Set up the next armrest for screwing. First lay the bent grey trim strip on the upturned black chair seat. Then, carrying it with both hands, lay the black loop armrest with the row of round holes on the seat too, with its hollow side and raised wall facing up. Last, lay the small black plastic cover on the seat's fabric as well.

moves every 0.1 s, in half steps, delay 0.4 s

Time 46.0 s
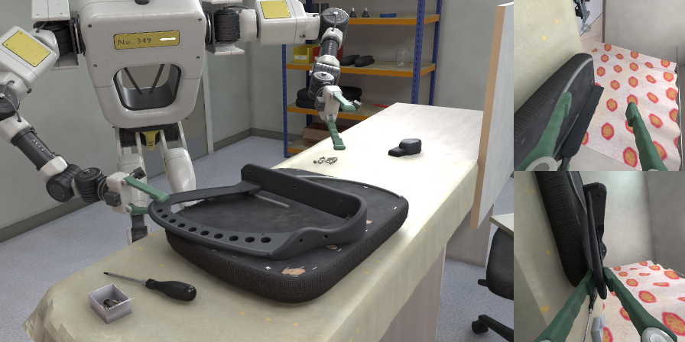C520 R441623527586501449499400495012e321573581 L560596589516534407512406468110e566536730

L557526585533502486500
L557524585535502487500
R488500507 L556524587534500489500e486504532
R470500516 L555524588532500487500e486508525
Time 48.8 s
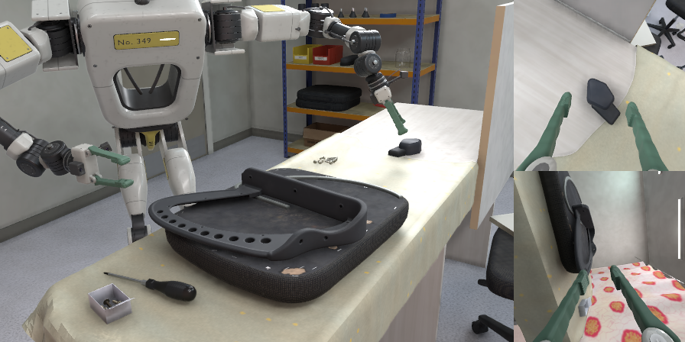C520 R415606542586500449499400498044e289561586 L626626683549587490480500402110e559535754

L517532497
L511520498
hold
L500500500
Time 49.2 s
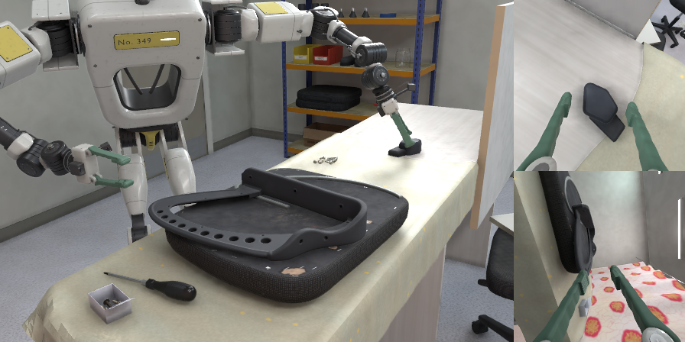C520 R415606542586500449499400498044e289561586 L632637682549587490480500402110e561535747

L500500500500500500465
hold
hold
hold
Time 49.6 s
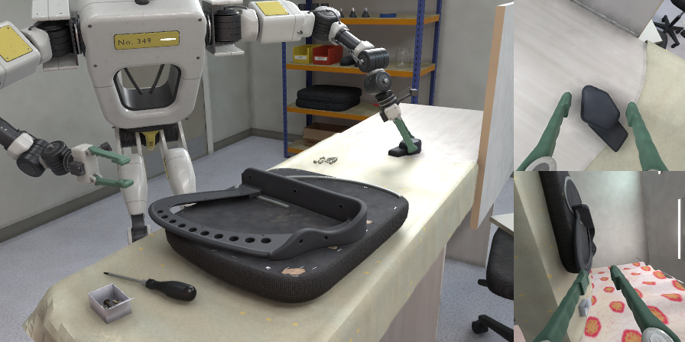C520 R415606542586500449499400498044e289561586 L634639682549587490480500402110e562535745

hold
hold
hold
hold
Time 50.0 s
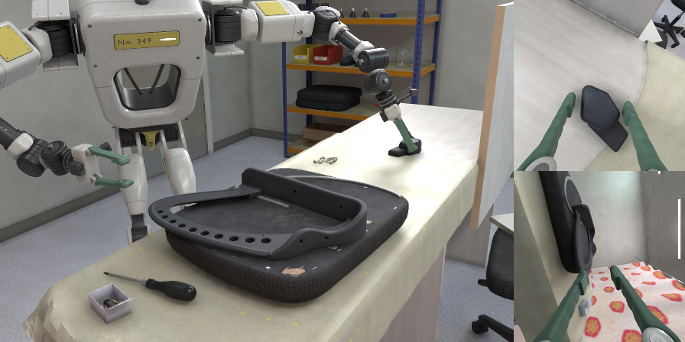C520 R415606542586500449499400498044e289561586 L634639682549587490480500402081e562535745

hold
L500480500
L500460500
L500446500
L498444499
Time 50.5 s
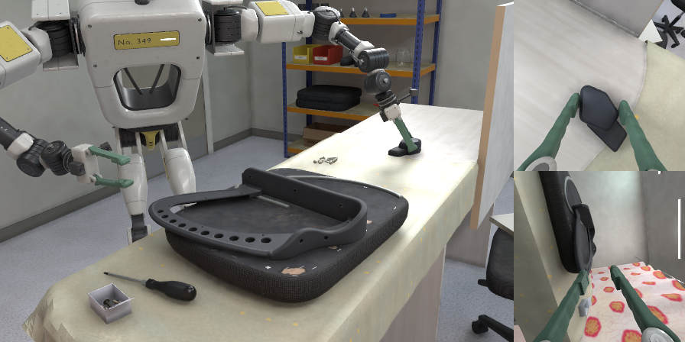C520 R415606542586500449499400498044e289561586 L634639682549587490480500402078e562535745

L500452500
L502466501
L500482500
hold
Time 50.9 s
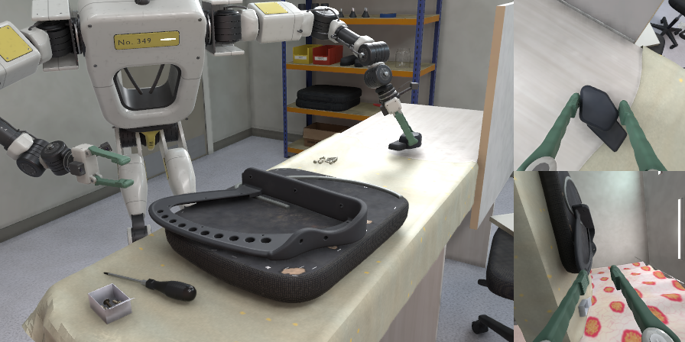C520 R415606542586500449499400498044e289561586 L634630682549587490480500402078e561534749

hold
hold
L485492479500506500500
L470484454500510500500
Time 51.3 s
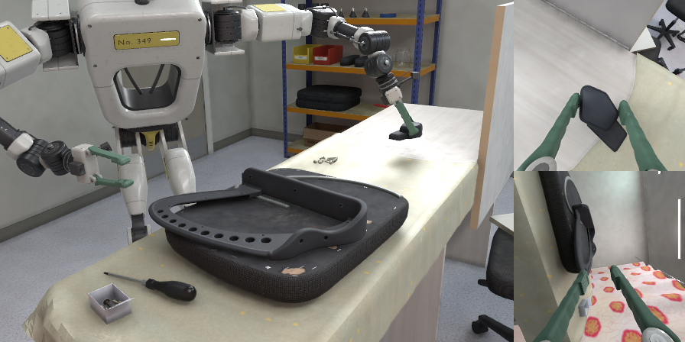C520 R415606542586500449499400498044e289561586 L633624682549587490480500402078e560534750

L456478436500514500500
L445474423500518500500
L441470418500518500500
L440470416499518502500
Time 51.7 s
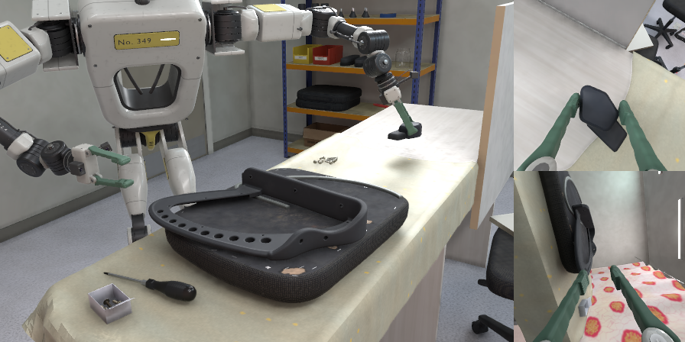C520 R415606543586500449499400498044e289561586 L630622677549586488476500403078e561534749

L441472414501520503500
L441472414502520501500
L441476414500518500500
Re500500500 L440478413500520500500e511490447
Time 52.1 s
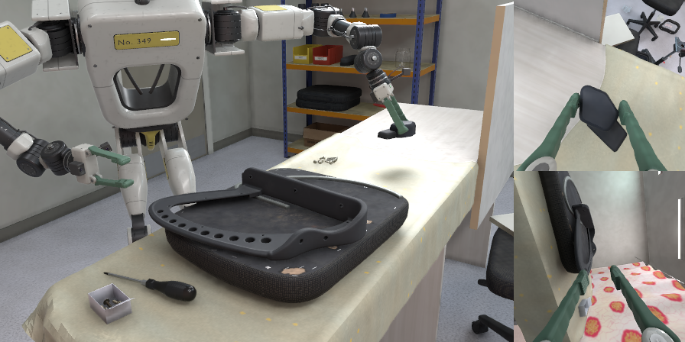C520 R415606542586500449499400498044e289561586 L618616660547586481463500407078e563533743

L439482415500520500500e511488443
L436482411499520502500e510486437
L435490412499520502500e505490437
L438492412500520500500e504490431
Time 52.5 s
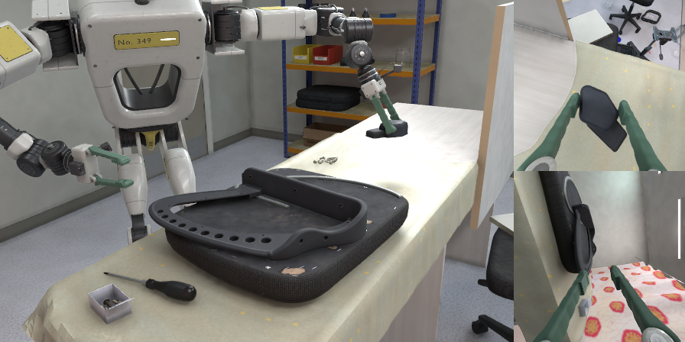C520 R415606542586500448499400498044e289561586 L605611641544587475450501413078e566532731

L440496413500520500500e501490429
L440498413499520502500e499492432
L437500414499520502500e495494430
L437500414500522500500e492496428
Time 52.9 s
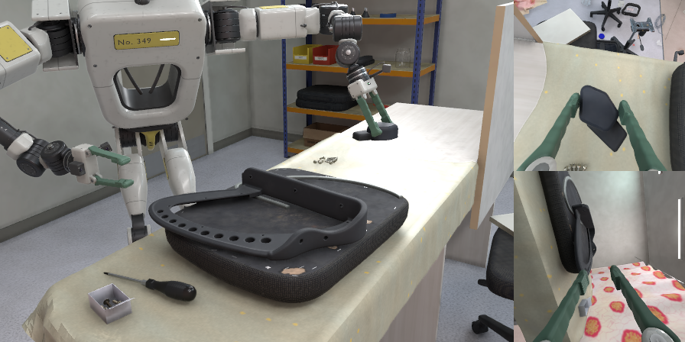C520 R415606542586500448499400498044e289561586 L590608621539587469437500422078e567529716

L438498412500522500500e489492426
L438498412500520500500
L437498414498520499500
L435498412497520501500
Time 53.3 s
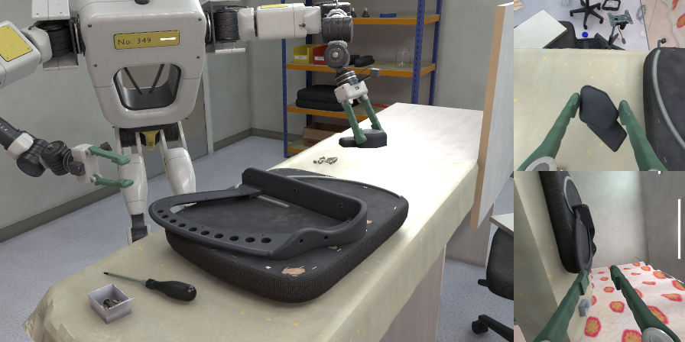C520 R415606542586500448499400498044e289561586 L577608602534587463426500433078e566528700

L439500415499520502500
L440498413500520500500
L437498414500520500500
L437500414498520499500e463496428
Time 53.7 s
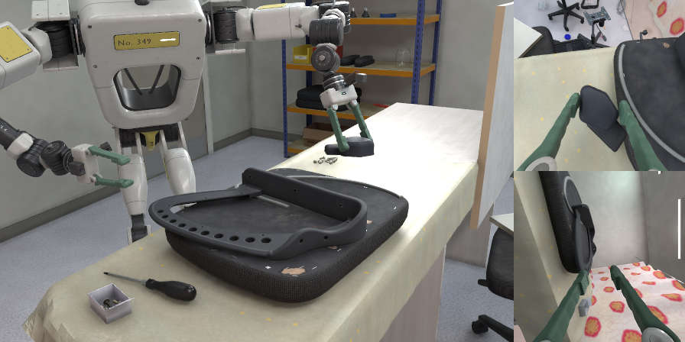C520 R415606542586500448499400498044e289561586 L563608583527587458416500445078e562527683

L437504414498520499500e461498432
L443508420498518499500e459504435
L460534448499512502500e472518458
L482556476499506502500
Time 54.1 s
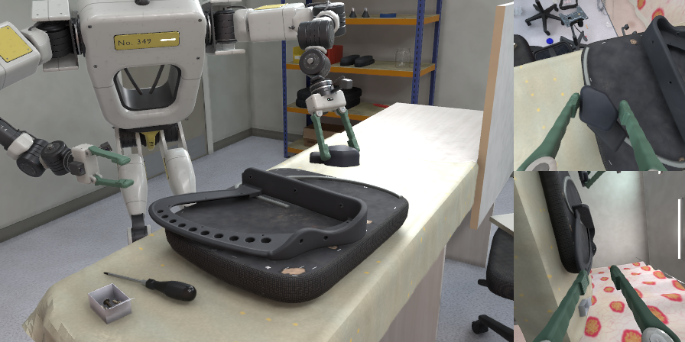C520 R415606542586500448499400498044e289561586 L549608563521587455409500459078e554527667

L496556495
L502538501498500499521
L501518503
L499506502
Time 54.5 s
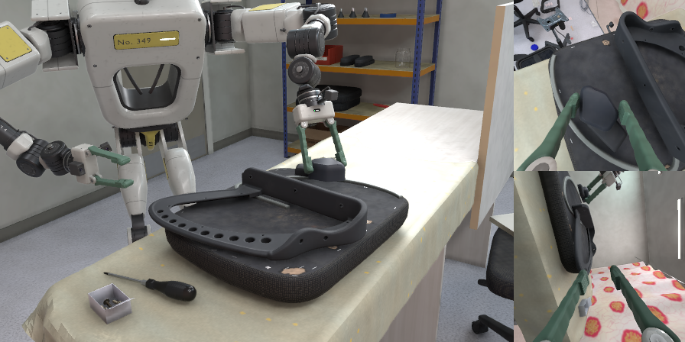C520 R415606542586500448499400497044e289561586 L539616551516587453405500468078e547530656

hold
R500500500
hold
hold
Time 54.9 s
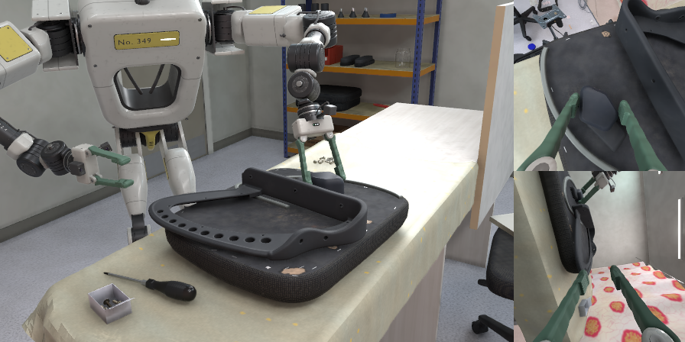C520 R415606542586500449499400498044e289561586 L540621551516587453405500468088e547533656

hold
L497474508
L494446517
L492422526
L490408529
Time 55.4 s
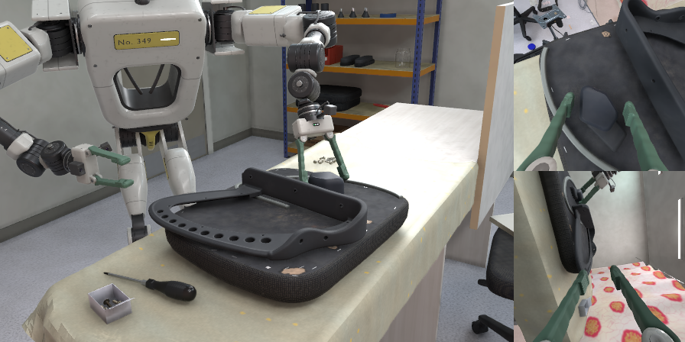C520 R415606542586500449499400498044e289561586 L540621551516587453405500468099e547533656

Re500500500 L489406531e511446524
L489412528
L492430523
L494452517
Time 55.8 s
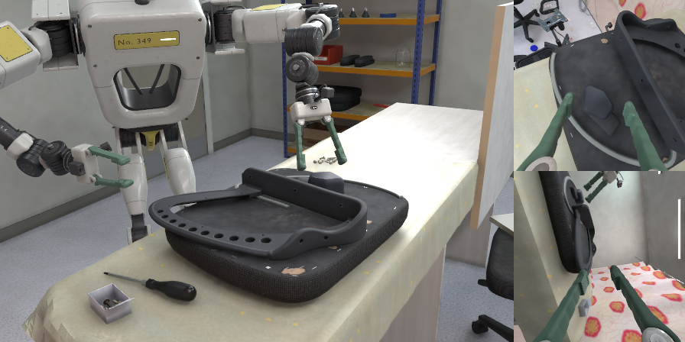C520 R415606542586500449499400498044e289561586 L538605556516586452405500468099e551526661

L497478508
hold
L501500498
hold
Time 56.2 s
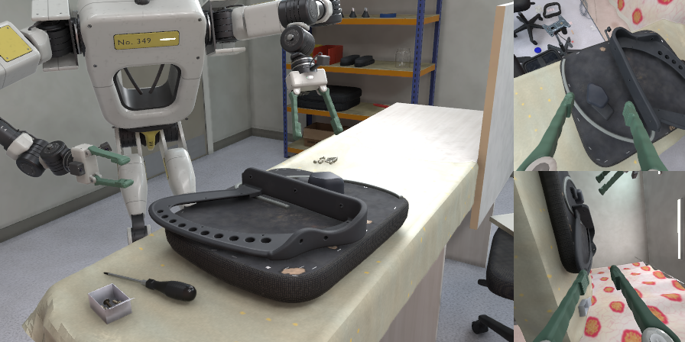C520 R415606542586500449499400498044e289561586 L536589562516586452405500468099e552517664

hold
hold
hold
L500500500
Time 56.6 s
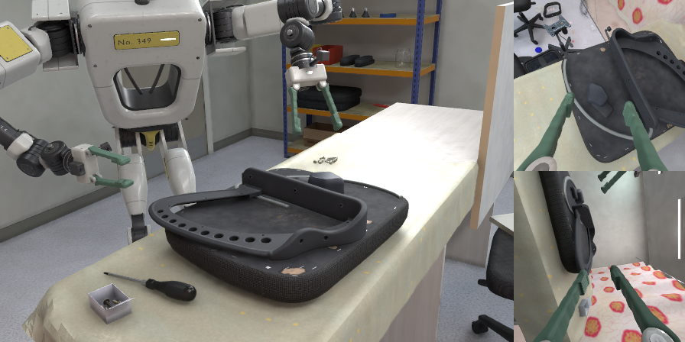C520 R415606542586500449499400498044e289561586 L536589562516587453405500468099e552517664

hold
hold
hold
hold
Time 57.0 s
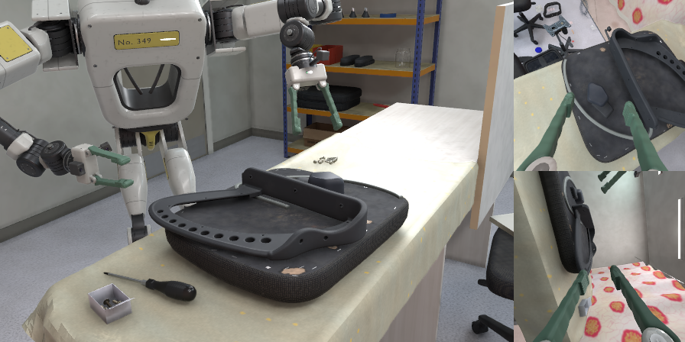C520 R415606542586500449499400498044e289561586 L536589562516587453405500468099e552517664

hold
hold
hold
hold
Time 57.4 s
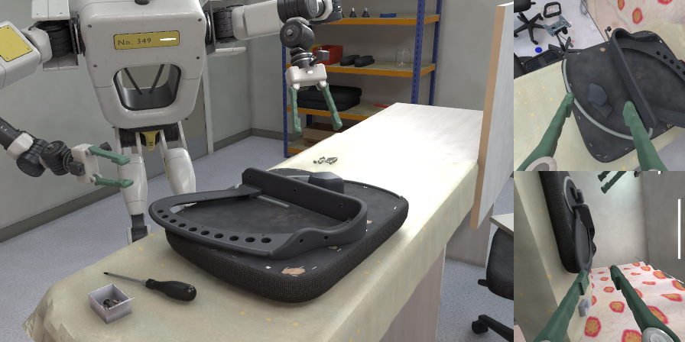C520 R415606542586500449499400498044e289561586 L536589562516587453405500468099e552517664

done
